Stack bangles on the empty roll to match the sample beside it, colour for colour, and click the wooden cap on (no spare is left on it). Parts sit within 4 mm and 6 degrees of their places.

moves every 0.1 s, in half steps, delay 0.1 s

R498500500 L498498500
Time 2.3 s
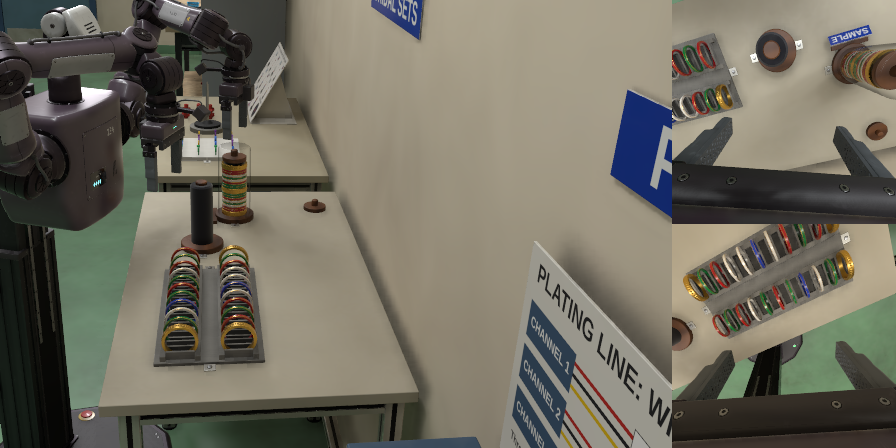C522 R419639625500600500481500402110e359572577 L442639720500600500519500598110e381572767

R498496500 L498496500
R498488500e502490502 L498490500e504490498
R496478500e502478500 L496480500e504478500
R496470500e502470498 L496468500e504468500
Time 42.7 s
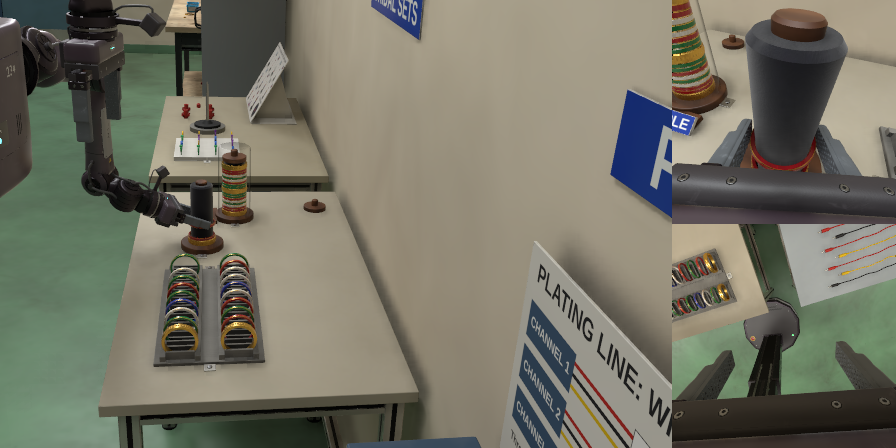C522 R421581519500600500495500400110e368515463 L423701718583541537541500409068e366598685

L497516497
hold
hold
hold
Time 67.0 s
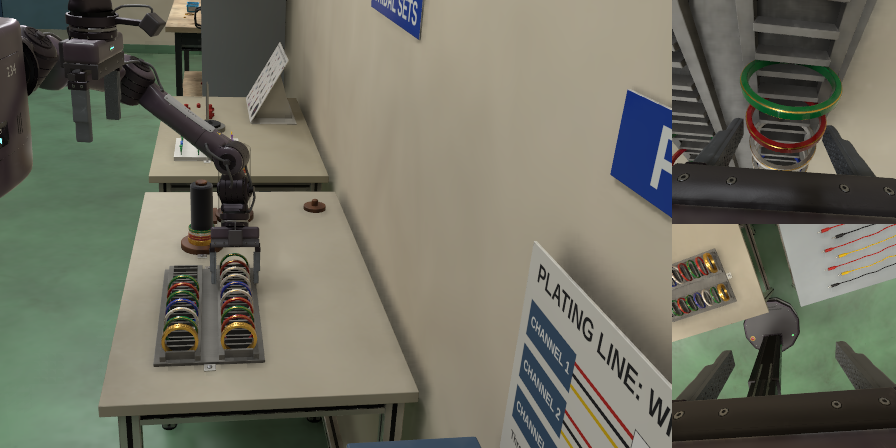C522 R420581519500600500495500400110e368515463 L451709650506591459599501517086e387599678

hold
L498498499
hold
hold
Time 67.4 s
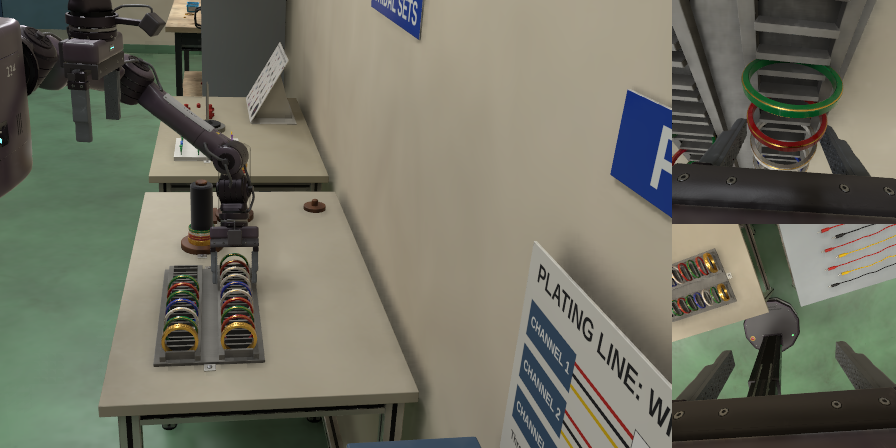C522 R420581519500600500495500400110e368515463 L451709650507591460599500517072e386599679

hold
L497484497
L497458497500502500492
L498440499507506498500
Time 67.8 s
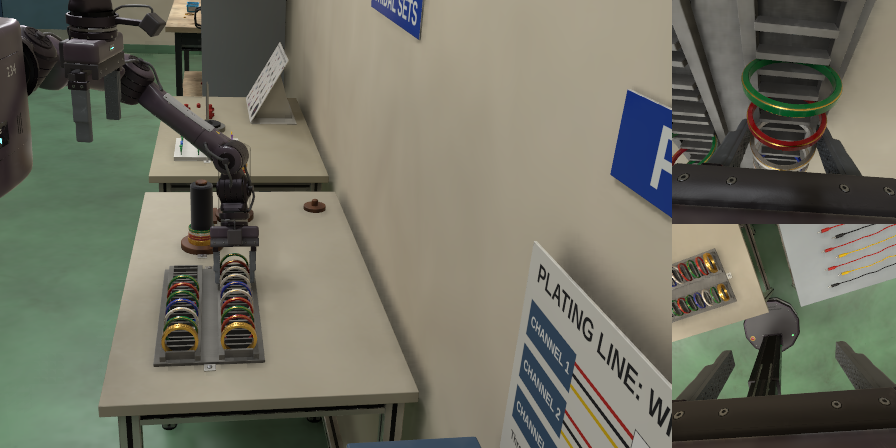C522 R420581519500600500495500400110e368515463 L451708650507591460599500517068e386598679

L498438499518512491500
L500438500524516486500
L499436502527518486500
L497436503527520486500
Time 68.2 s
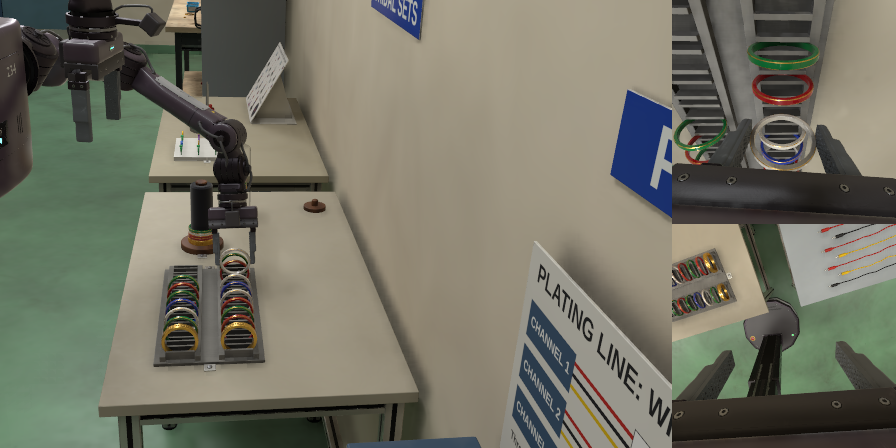C522 R420581519500600500495500400110e368515463 L452695650510595470599492508068e381591683

L497436507528520484500
L493440518530520485500
L486446530528520487500
L481454539527518486500
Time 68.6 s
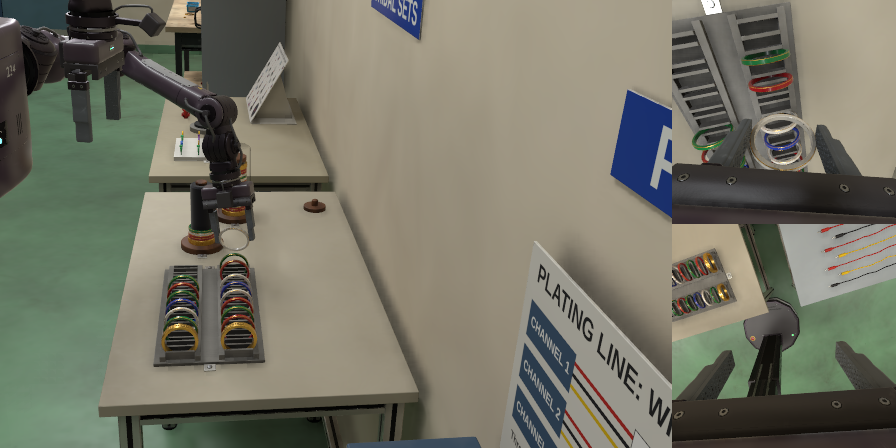C522 R420581519500600500495500400110e368515463 L451681653518598489598481490068e375585686

L478462546528518484500
L477470551528520484500
L476476552528520484500
L473482553528520484500
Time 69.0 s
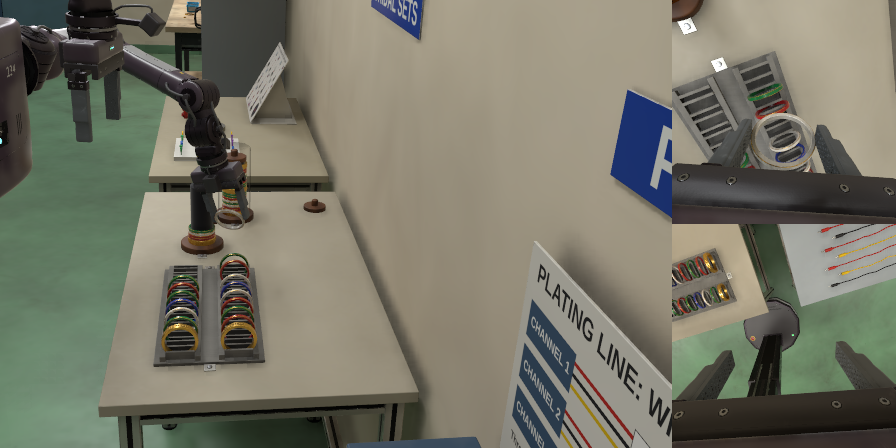C522 R420581519500600500495500400110e368515463 L447673663528596506592474471068e364579688

L475484554528520484500
L475484554528518484500
L473484556528518484500e444472496
L475484554528520484500e442472492
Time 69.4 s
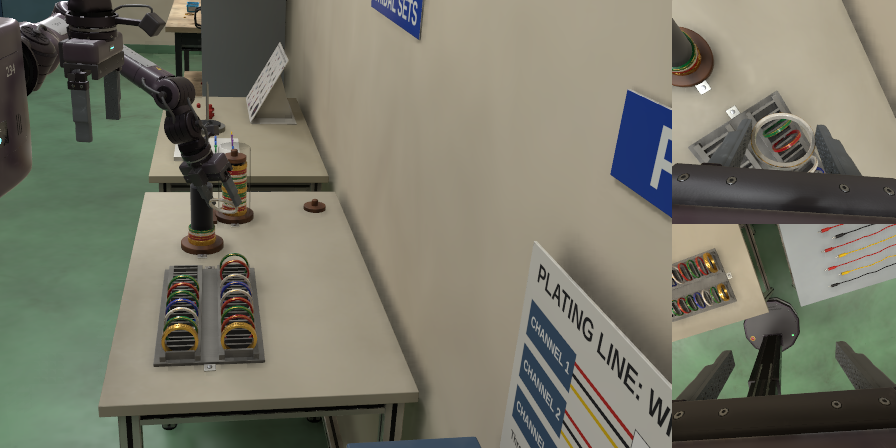C522 R420581519500600500495500400110e368515463 L442670676541589521583473452068e352572689

L473486553528520484500
L472486554528520484500
L475486554528520484500
L475488554528520484500
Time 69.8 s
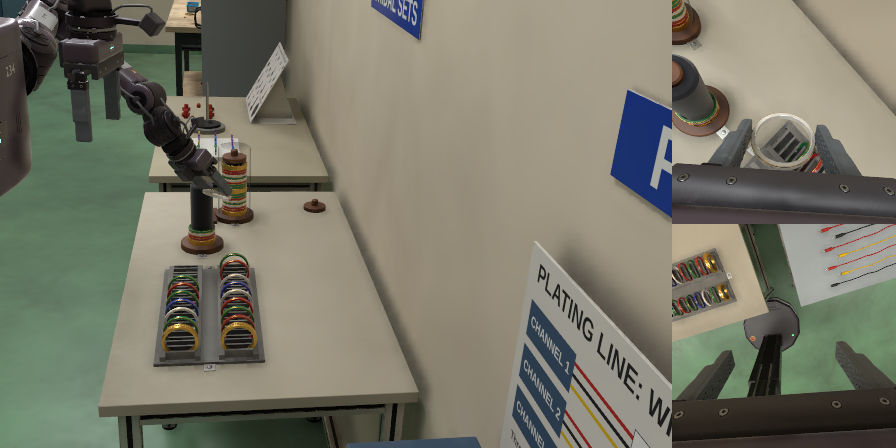C522 R420581519500600500495500400110e368515463 L436667688555577532572476435068e340565686

L475490554528520484500
L475492554529520483500
L473494553529518483500
L474498551528518484500
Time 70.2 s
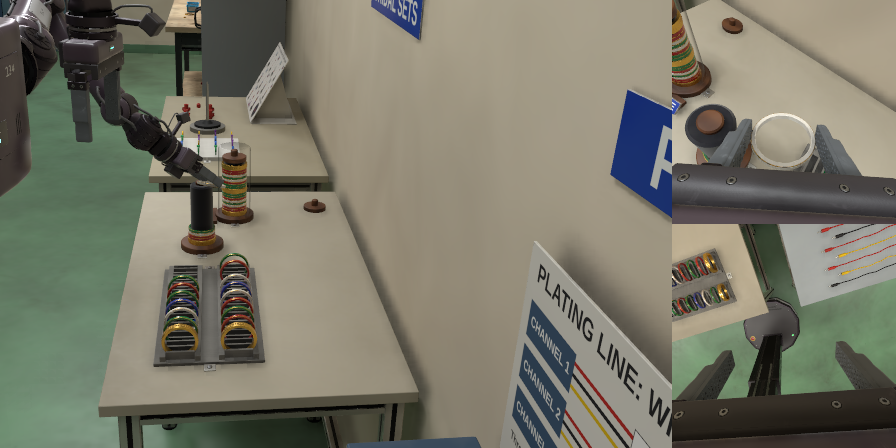C522 R420581519500600500495500400110e368515463 L431665701568563537558484420068e337560685

L476500545525518484500e517520508
L479502539521516486500
L482502535519512489500
L485504529515508491500
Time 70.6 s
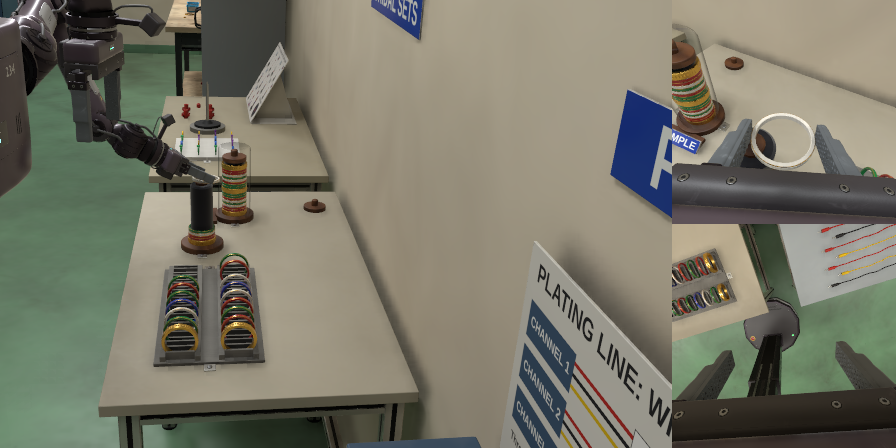C522 R420581519500600500495500400110e368515463 L426666711579547538546494411068e341563686

L484506526509506495500
L488504518505504497500
L494500508
hold
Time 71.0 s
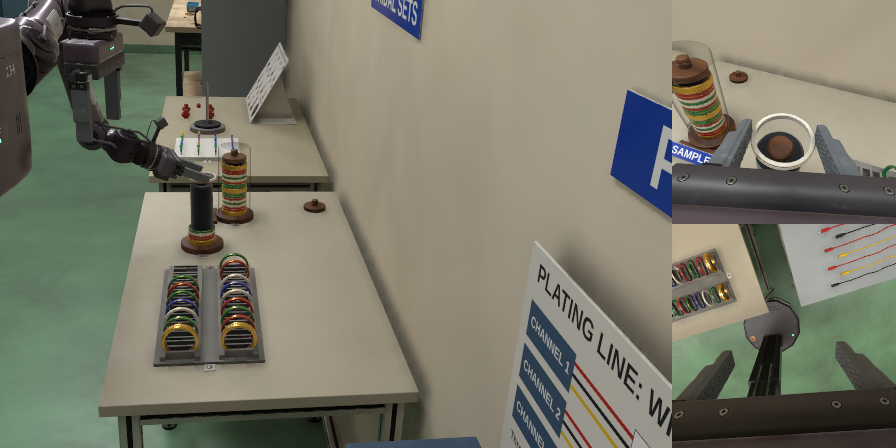C522 R420581519500600500495500400110e368515463 L423667717583541537541500409068e345567688

hold
hold
hold
L494500498502500501500
L491506495500500503500
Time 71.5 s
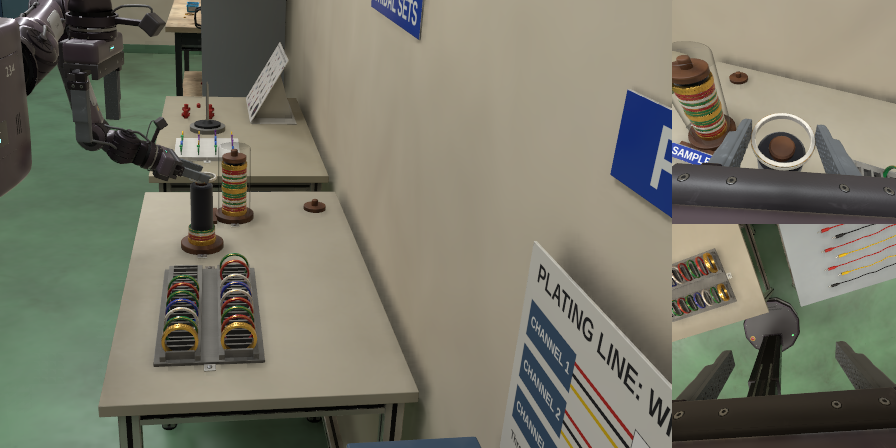C522 R420581519500600500495500400110e368515463 L423667718583541537541500409068e345567688

L492520494
L495536496
L498546499
L498556499
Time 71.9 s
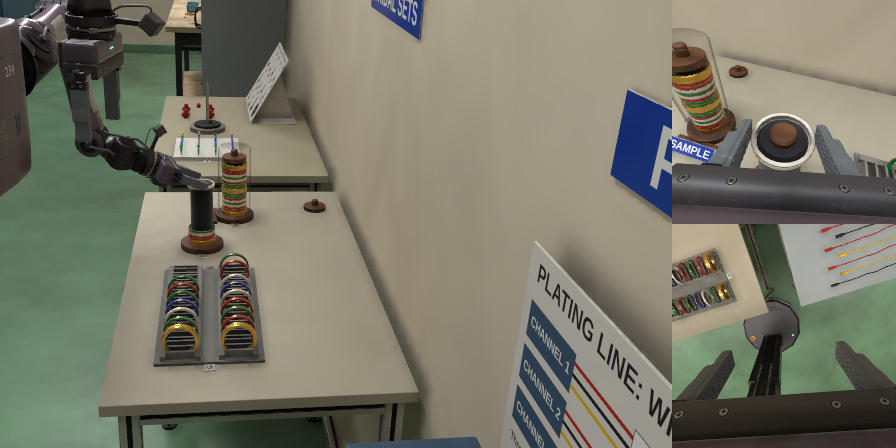C522 R420581519500600500495500400110e368515463 L422673717583542537541500409068e348570688

L498570499
L498580499
L497576497e547580489
L497566497e528570487
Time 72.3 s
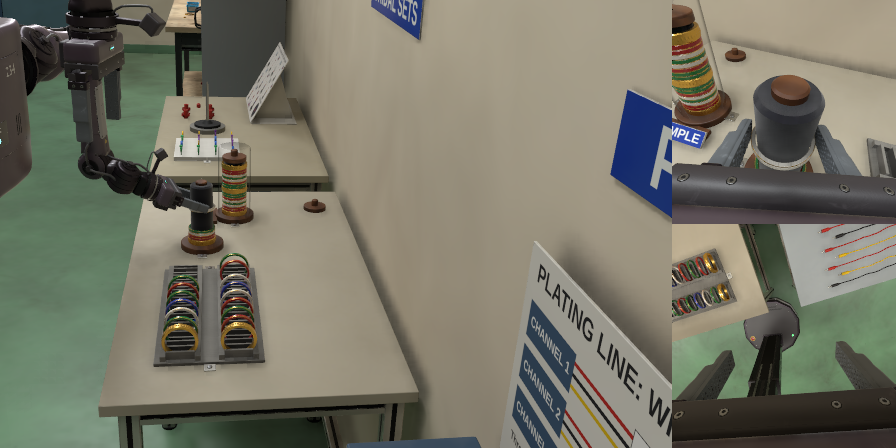C522 R420581519500600500495500400110e368515463 L422690717583542537540500408068e360584688

L496550499
L500532497500498500518
L497516497
hold
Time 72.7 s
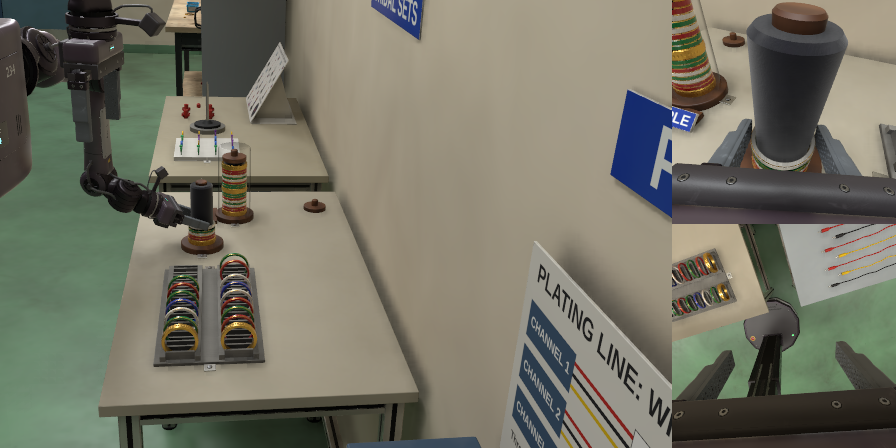C522 R420581519500600500495500400110e368515463 L422700717583542537541500409068e365596686

hold
hold
hold
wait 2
L470488486
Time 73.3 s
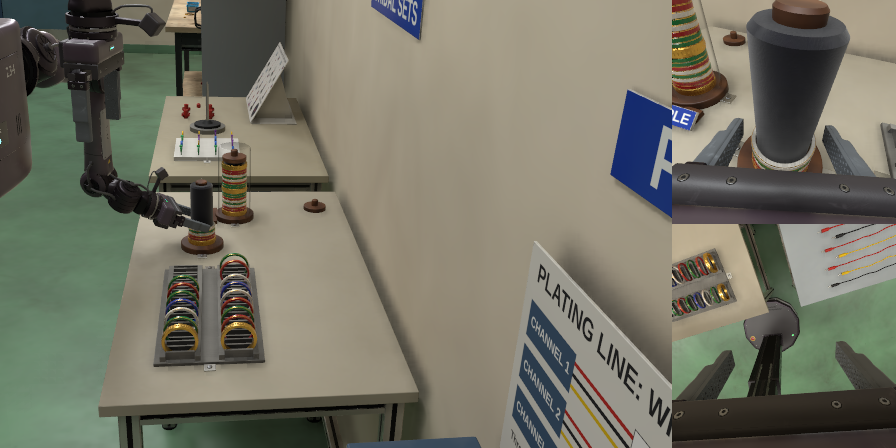C522 R420581519500600500495500400110e368515463 L422700717583542538541500409086e365597686

L444478473496498502500
L445476469487490507500
L462478467477484512500
L487478462472480513500
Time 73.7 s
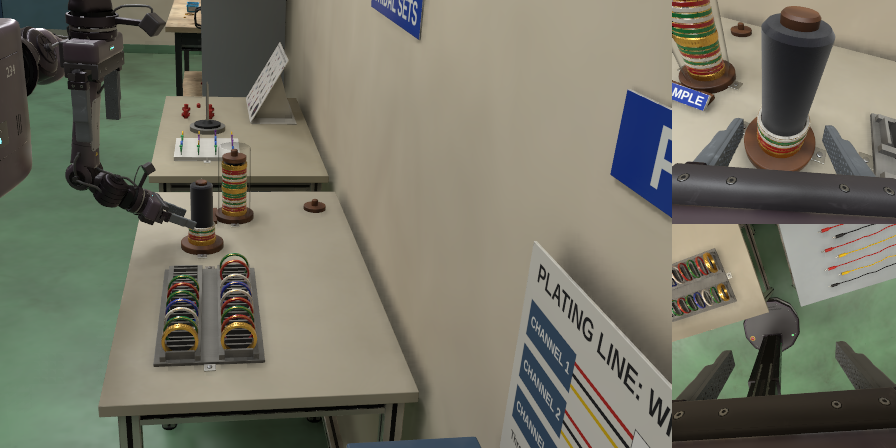C522 R420581519500600500495500400110e368515463 L412696712579548539546496411086e362591687

L507480457470480515500
L524484455472482516500
L529486457472482516500
L530488460470480515500
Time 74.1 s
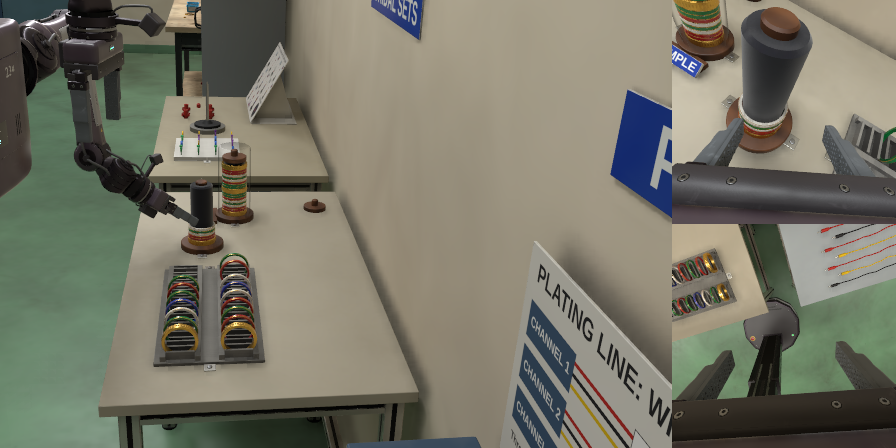C522 R420581519500600500495500400110e368515463 L415693703567565537560483422086e355576689

L530488460472480516500
L530490460472480516500
L530490460472480516500
L528492459472482516500
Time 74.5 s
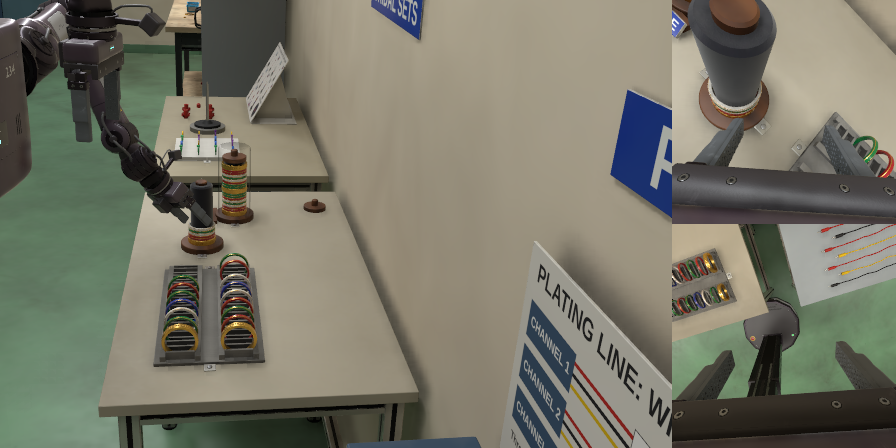C522 R420581519500600500495500400110e368515463 L422691695553579531574475437086e350569688

L529494457471482517500
L529496457471480517500
L531496458472480516500
L529496457472480516500
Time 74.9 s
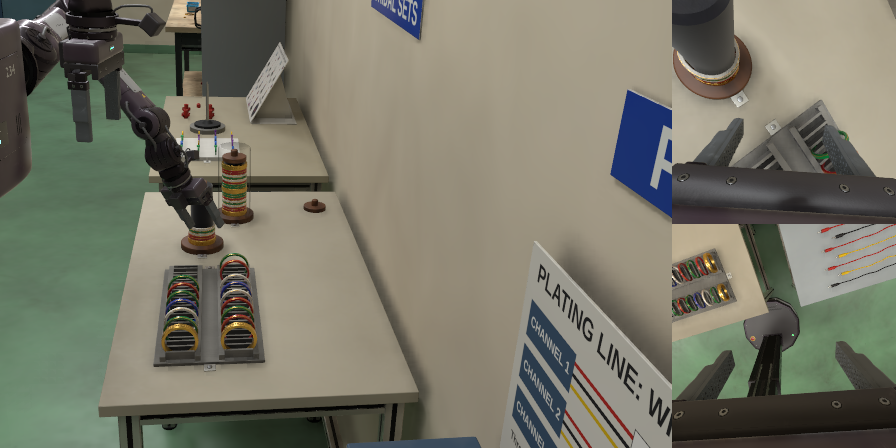C522 R420581519500600500495500400110e368515463 L430690686539590519585473455086e351571689

L529496457472480516500
L529498457472480516500
L529500457472480516500
L531502455472480516500
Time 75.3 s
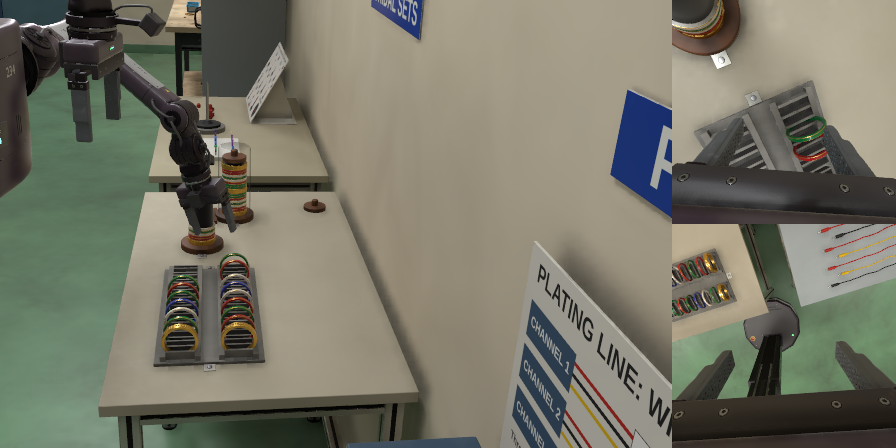C522 R420581519500600500495500400110e368515463 L437689676527596504593475474086e358577689

L531504455472482516500
L532508457470482515500
L528514459473480514500
L526522462473480514500
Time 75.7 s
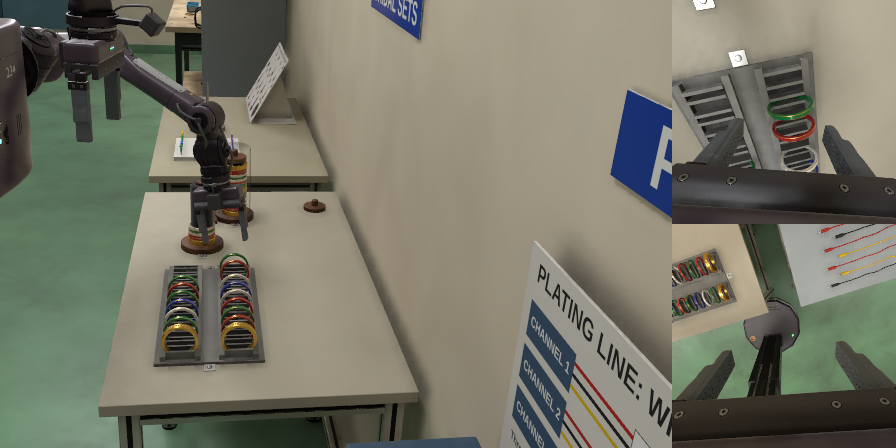C522 R420581519500600500495500400110e368515463 L444691667516598485598483493086e368584687

L523528465473480514500
L514534473474482513500e546530481
L507538482477484512500e542528480
L503538490482488509500
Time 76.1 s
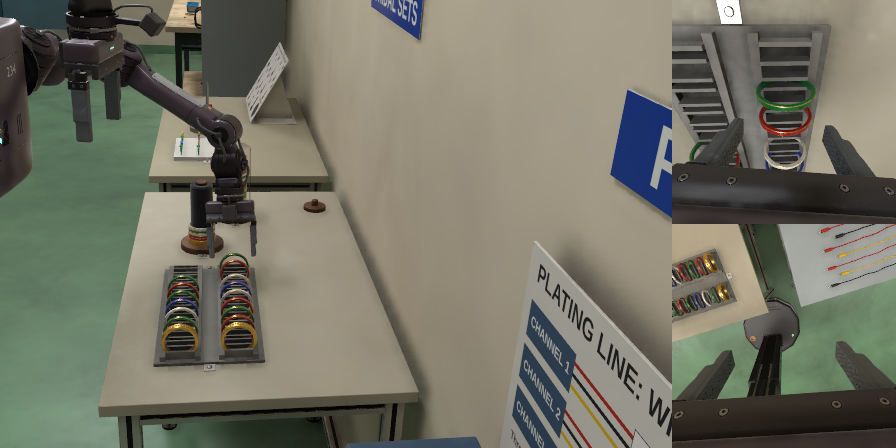C522 R420581519500600500495500400110e368515463 L449698661509594468599495510086e378591684

L501538493488492506500
L499538494493496502500
L499534494497498500500
L498520496
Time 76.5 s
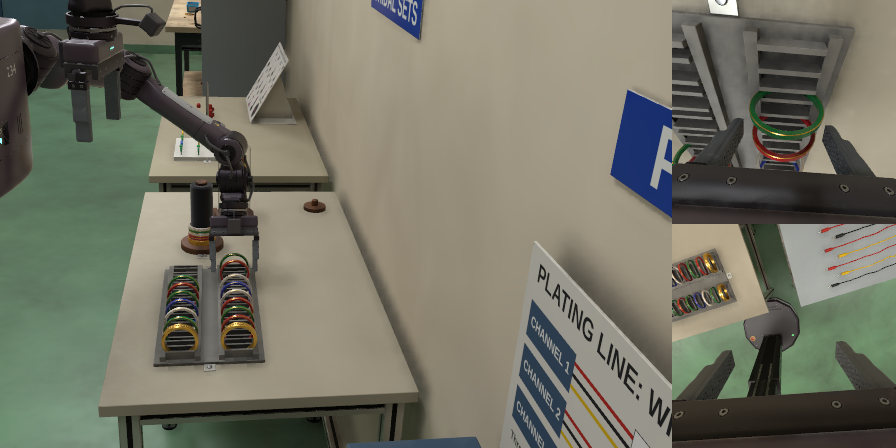C522 R420581519500600500495500400110e368515463 L450707659507591460599500516086e384597680

L498506499
hold
hold
L498496499500500500476
hold
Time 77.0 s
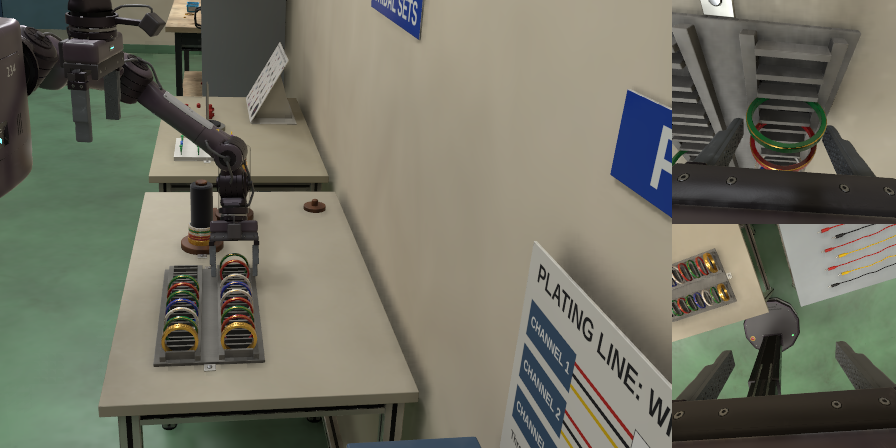C522 R420581519500600500495500400110e368515463 L450709659507591460599500516086e385598679

hold
hold
hold
hold
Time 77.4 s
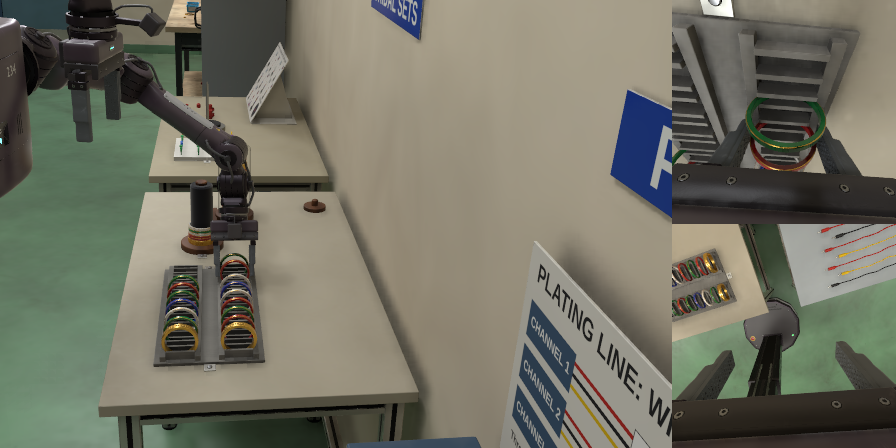C522 R420581519500600500495500400110e368515463 L450709659507591460599500516068e386598679

L497494497
L497472497501500498492
L498448499504502498500
L498440499512508494500
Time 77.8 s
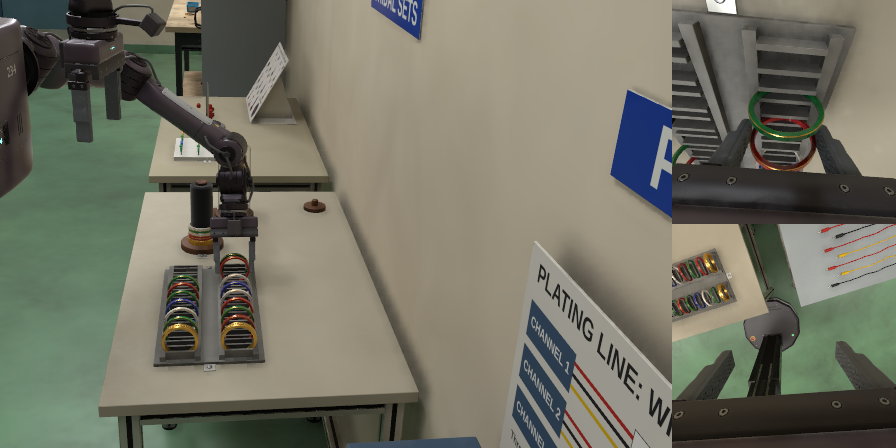C522 R421581519500600500495500400110e368515463 L450705659507592461599499516068e384597680

L498442499522514489500
L500440500526518487500
L500438500527520486500
L500440500528520484500
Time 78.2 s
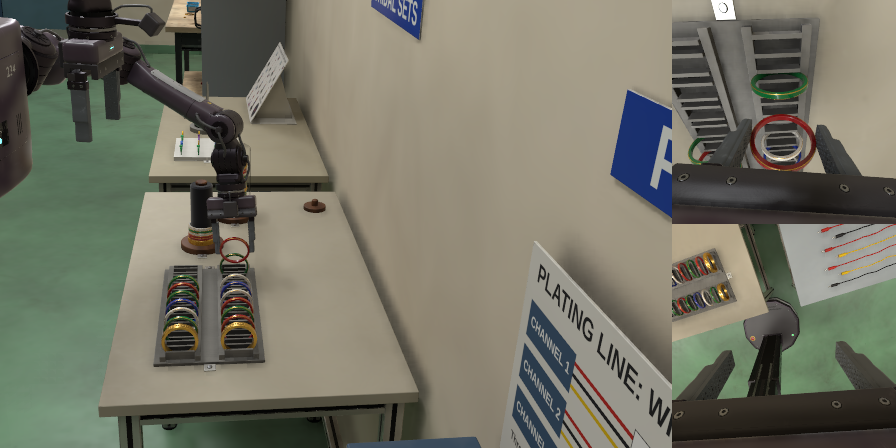C522 R420581519500600500495500400110e368515463 L450692660511596475599489504068e378589684

L497440503528520484500
L494440511527520486500
L491444518528520487500
L487450528530518485500
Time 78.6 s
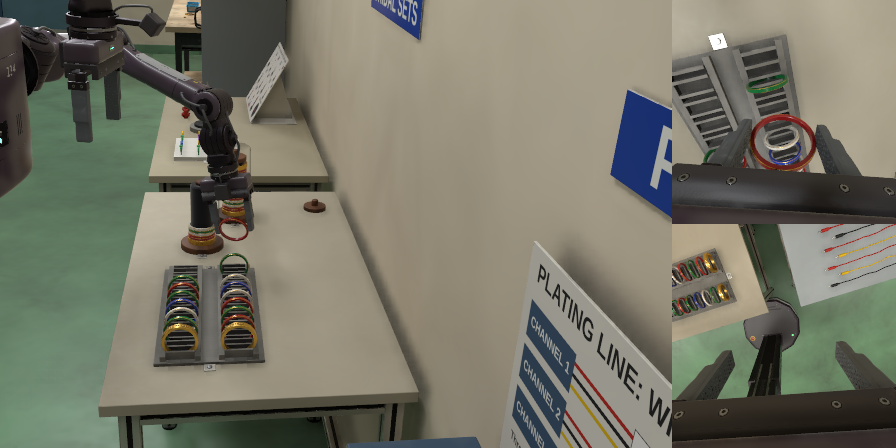C522 R420581519500600500495500400110e368515463 L450679662520598493597479485068e371583687

L480458538528518484500
L476468542527520486500
L475474547527520486500
L474480548528518484500
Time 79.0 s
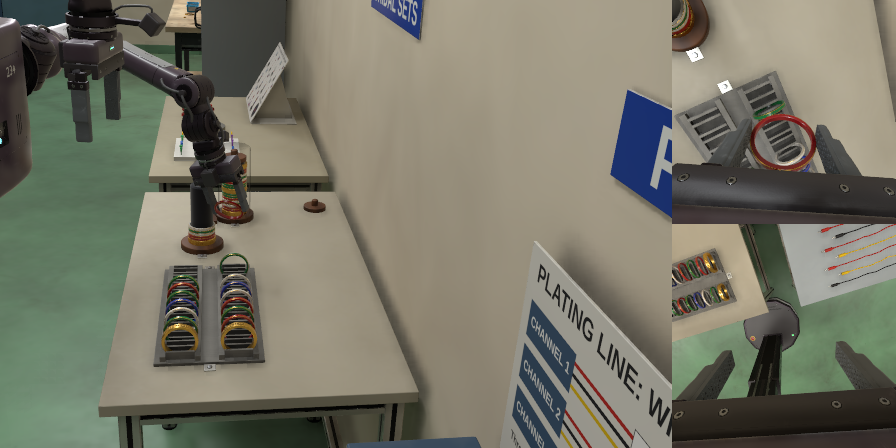C522 R420581519500600500495500400110e368515463 L446671671531594510590474466068e361578689

L474484548528518484500
L476486550528520484500
L476486550528520484500e447470493
L473486550528520484500e451472491
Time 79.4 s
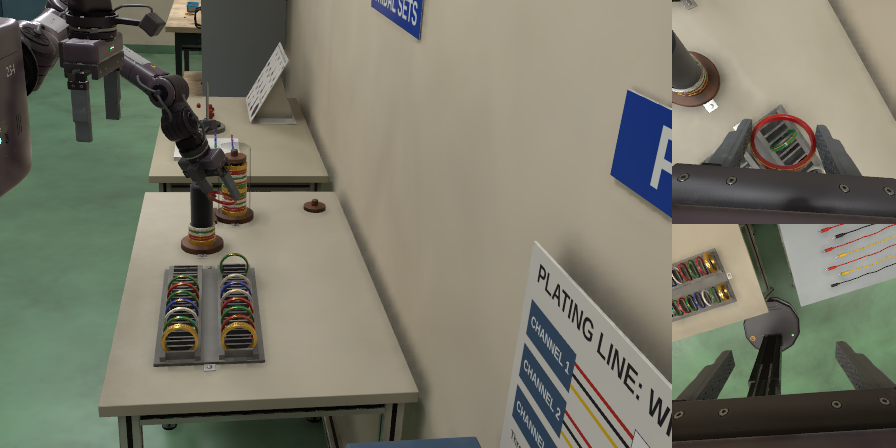C522 R420581519500600500495500400110e368515463 L441668682545586524581473447068e349571688

L473488550528520484500e458470489
L471490549528520484500e466470488
L474488548529520483500e478474490
L474490548529520483500e485480493
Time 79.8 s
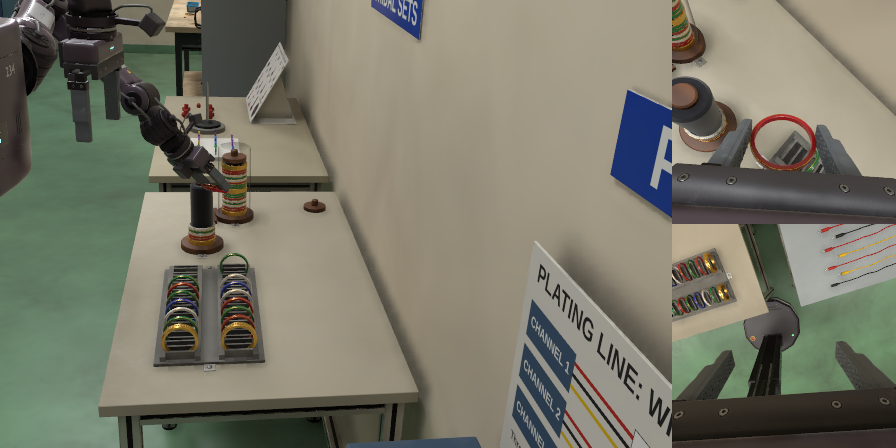C522 R420581519500600500495500400110e368515463 L435666693558574534569478431068e339564686

L474492551528520484500
L476494550528518484500
L474498548528518484500
L475500544527518483500
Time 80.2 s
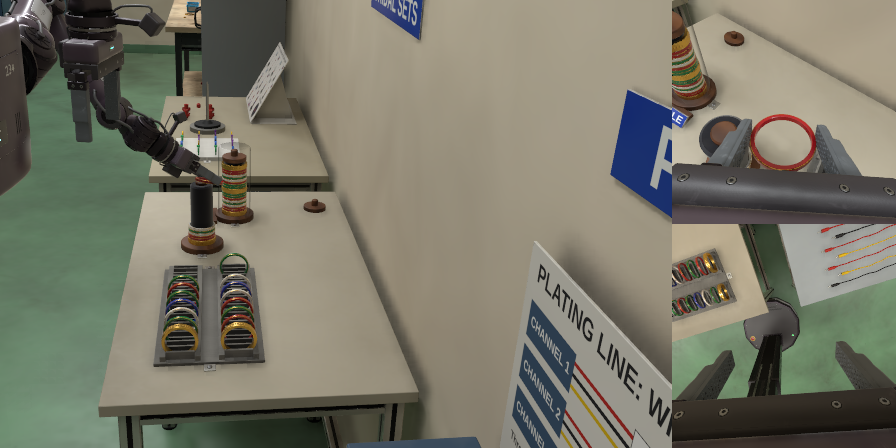C522 R420581519500600500495500400110e368515463 L430665705571559539555487418068e337560685

L477502538524516486500
L481502533522514489500
L483504527519512489500
L486504524512508492500
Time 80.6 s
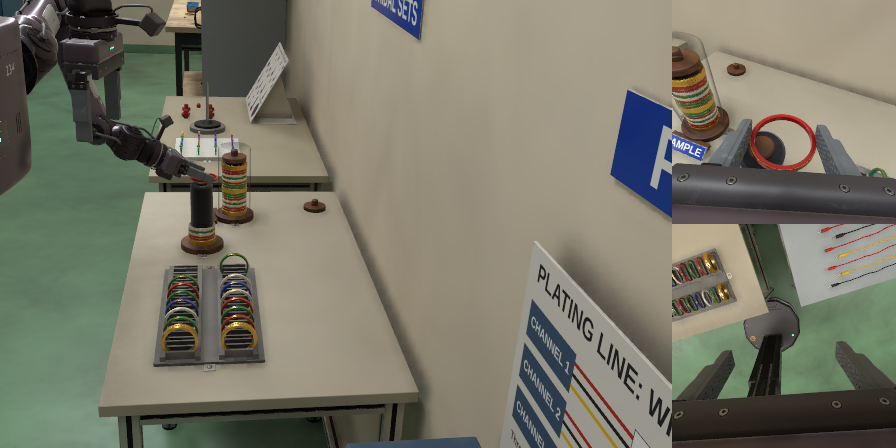C522 R420581519500600500495500400110e368515463 L425666714581545538544497410068e342564687

L484504523507504495500
L489502514
hold
hold
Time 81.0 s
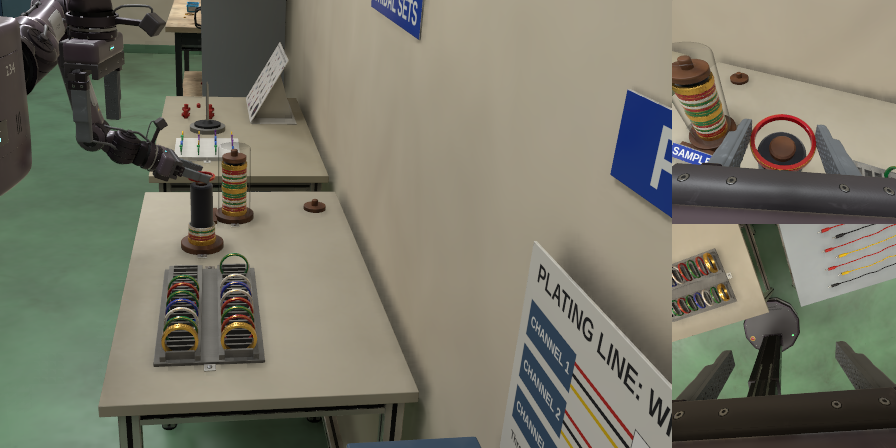C522 R420581519500600500495500400110e368515463 L423667718583540538541500409068e346567688

hold
L498508496502500501500
L498520496
L498530499
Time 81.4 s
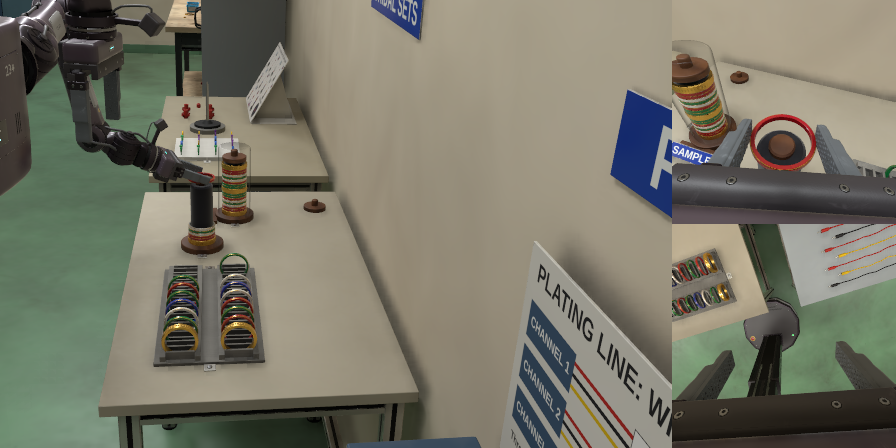C522 R420581519500600500495500400110e368515463 L423669717583541538541501409068e346568688

L498534499
L498544499
L497554497
L497566497
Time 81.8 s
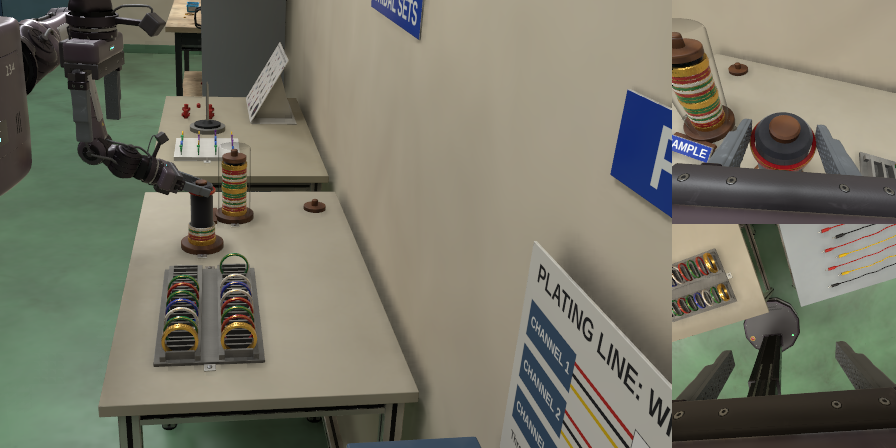C522 R420581519500600500495500400110e368515463 L423678718583541538541501409068e353575689

L497572497
L497566497e534566489
L497554497
L497542497
